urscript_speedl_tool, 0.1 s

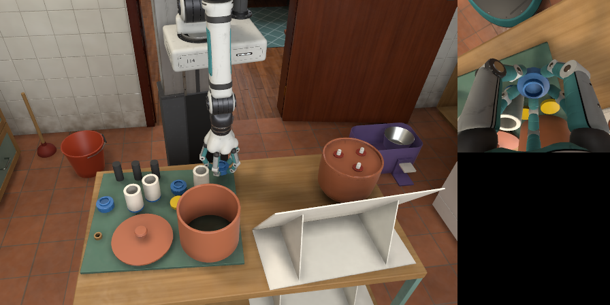R -12 857 878, 0 100 0, 33 0 -94, 46, tips 0 -31 146, 29 -9 146, 18 25 147, -19 25 146, -30 -9 146. Base. Camera 922, 1 67 74, 100 -1 0

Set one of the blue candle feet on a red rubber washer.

speedl(in_tool([0.100, 0.059, -0.076, 0.01, 0.00, -0.80]), a=5)
rq_move(204)
set_thumb([0.000, 0.000, 0.000])
set_index([0.000, 0.000, 0.000])
set_middle([0.000, 0.000, 0.000])
set_ring([0.000, 0.000, 0.000])
set_little([0.000, 0.000, 0.000])
set_base([0.000, 0.000, 0.00])
